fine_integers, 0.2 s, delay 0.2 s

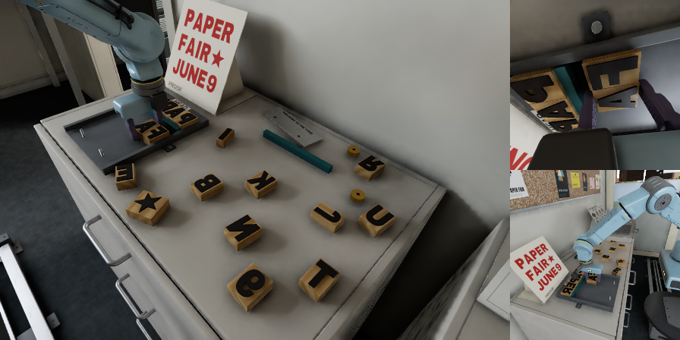R 577 321 21, 0 -1 -100, -100 0 0, 55. Base. Camera 305 -266 434, 53 52 -67, 71 -70 2
57717,32080,2053,22194,-22127,80,5451,0,0,0

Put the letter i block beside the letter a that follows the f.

57876,32099,3781,22206,-22101,102,5451,1,22,1
